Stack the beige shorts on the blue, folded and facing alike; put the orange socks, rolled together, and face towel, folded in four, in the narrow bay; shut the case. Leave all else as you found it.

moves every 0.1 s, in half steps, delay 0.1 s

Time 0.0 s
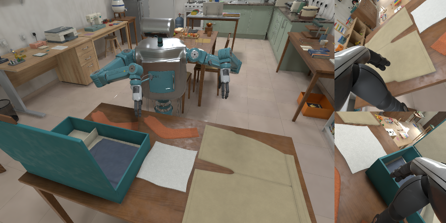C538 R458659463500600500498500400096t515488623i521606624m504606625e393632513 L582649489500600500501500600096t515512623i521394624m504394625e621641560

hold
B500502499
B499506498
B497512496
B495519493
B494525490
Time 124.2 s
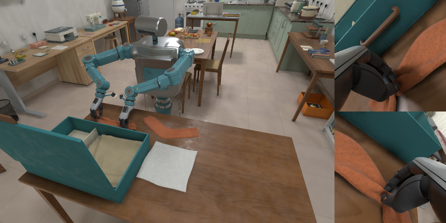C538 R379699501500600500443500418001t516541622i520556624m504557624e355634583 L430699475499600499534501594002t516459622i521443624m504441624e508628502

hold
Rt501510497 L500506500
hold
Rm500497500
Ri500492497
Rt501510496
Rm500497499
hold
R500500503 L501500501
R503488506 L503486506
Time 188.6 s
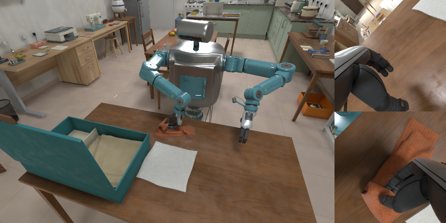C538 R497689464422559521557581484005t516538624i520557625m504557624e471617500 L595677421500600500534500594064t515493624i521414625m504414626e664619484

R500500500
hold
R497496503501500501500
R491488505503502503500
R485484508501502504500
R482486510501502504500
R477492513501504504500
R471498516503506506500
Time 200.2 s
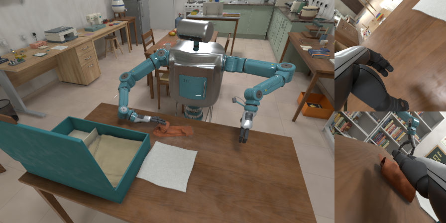C538 R474705470548586487583450477030t556604574i527644596m505653602e429654545 L595677421500600500534500594064t515493624i521414625m504414626e664619484

hold
hold
hold
R511500498501498501500
R523500495501496501500
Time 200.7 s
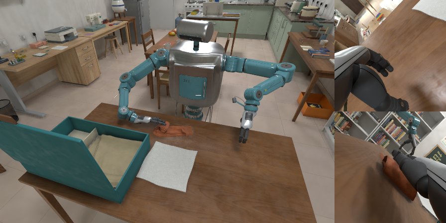C538 R474706470548587487584450477030t556604574i527644596m505653602e429655545 L595677421500600500534500594064t515493624i521414625m504414626e664619484

R529500493500496500500
R529500493500496500500
R529500493500496500500
R530500494500494500500e506498483
R531500496e506498483
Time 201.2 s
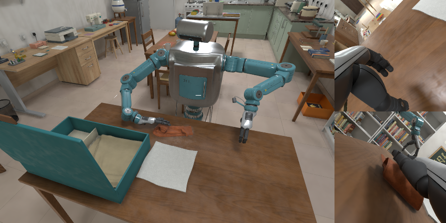C538 R482706468548587489585451480030t556604574i527644596m505653602e431656542 L595677421500600500534500594064t515493624i521414625m504414626e664619484

R530500494500496500500
R531500496500494500500
R531502496
R531502496500496500500
R531502496500496500500
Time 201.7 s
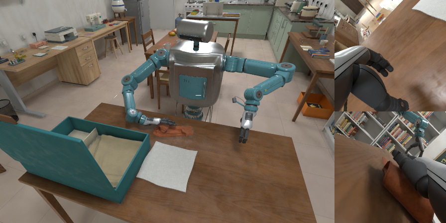C538 R490707467549587491585451484030t556604574i527644596m505653602e433656538 L595677421500600500534500594064t515493624i521414625m504414626e664619484

R531500496500494500500
R534500496
R534502496500496500500
R534502499500494500500
R534502499e512500484
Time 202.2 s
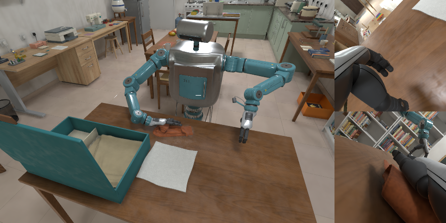C538 R498707466549587493586451488030t556604574i527644596m505653602e436657535 L595677421500600500534500594064t515493624i521414625m504414626e664619484

R536502498500496500500e512500484
R536502498499496499500e514502482
R534504499500494500500
R521502500
hold
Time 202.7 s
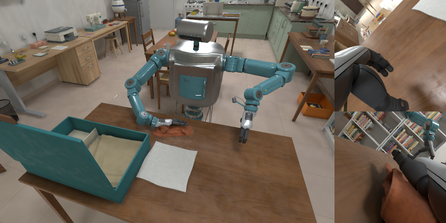C538 R507707466549587496587451492030t556604574i527644596m505653602e440658530 L595677421500600500534500594064t515493624i521414625m504414626e664619484

hold
hold
R500484500
R499468501500502497500
R497458500
R497458500499502499500
